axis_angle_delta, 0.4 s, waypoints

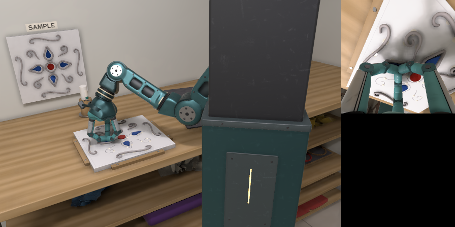R 59 476 21, 0 0 -100, 71 -70 0, 0, tips 0 -8 137, 8 4 138, -7 4 138. Base. Camera -808 30 538, 89 22 -41, 22 -97 -4

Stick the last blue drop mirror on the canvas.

position: 0.0 0.0 0.7; rotation: 0.77 0.63 0.08 0.1; thumb: 0.0 0.2 -0.2; index: -0.5 -0.3 -0.4; middle: 0.5 -0.3 -0.4
base: 0.0 0.0 0.0
